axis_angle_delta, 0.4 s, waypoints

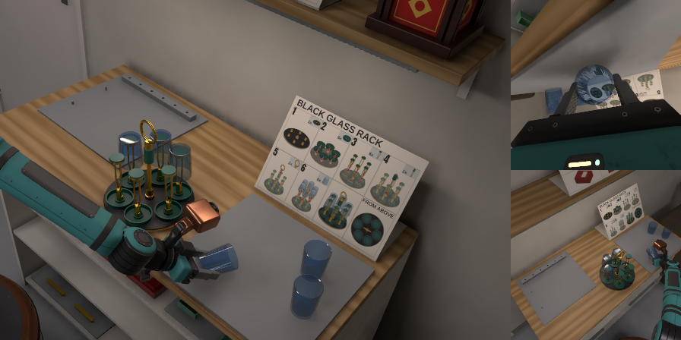R 338 -705 40, 65 -51 -56, 62 79 0, 61. Base. Camera -449 -1083 1064, 73 27 -63, 43 -90 11

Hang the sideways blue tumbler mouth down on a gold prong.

position: 0.0 0.1 0.9; rotation: 0.45 0.71 -0.54 1.0; gripper: 5.1
base: 0.0 0.0 0.0
